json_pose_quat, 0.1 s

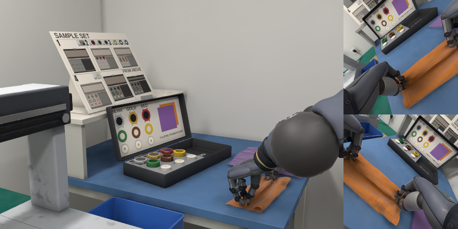R 554 -11 19, 1 8 -100, 94 34 4, 0, tips 15 41 124, 26 51 126, 3 46 125, -10 43 56, -22 42 51. L 517 188 19, 5 -7 -100, -100 -7 -4, 0, tips 16 -41 125, 25 -52 126, 2 -47 126, -10 -43 56, -22 -42 51. Base. Camera 27 961 432, 69 -70 -20, -71 -70 0
{"right": {"position": [0.554, -0.011, 0.019], "rotation": [0.018, -0.573, -0.819, -0.034], "gripper": 0.000, "thumb": [0.015, 0.041, 0.124], "index": [0.026, 0.051, 0.126], "middle": [0.003, 0.046, 0.125], "ring": [-0.010, 0.043, 0.056], "little": [-0.022, 0.042, 0.051]}, "left": {"position": [0.517, 0.188, 0.019], "rotation": [0.008, 0.730, -0.682, 0.040], "gripper": 0.000, "thumb": [0.016, -0.041, 0.125], "index": [0.025, -0.052, 0.126], "middle": [0.002, -0.047, 0.126], "ring": [-0.010, -0.043, 0.056], "little": [-0.022, -0.042, 0.051]}, "base": [0.000, 0.000, 0.000]}

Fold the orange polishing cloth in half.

{"right": {"position": [0.555, -0.012, 0.018], "rotation": [0.024, -0.573, -0.819, -0.026], "thumb": [0.017, 0.060, 0.117], "index": [0.021, 0.041, 0.122], "middle": [0.005, 0.038, 0.121], "little": [-0.021, 0.041, 0.051]}, "left": {"position": [0.516, 0.188, 0.017], "rotation": [0.017, 0.730, -0.682, 0.034], "thumb": [0.017, -0.060, 0.118], "index": [0.022, -0.042, 0.122], "middle": [0.005, -0.038, 0.121], "little": [-0.021, -0.041, 0.052]}}
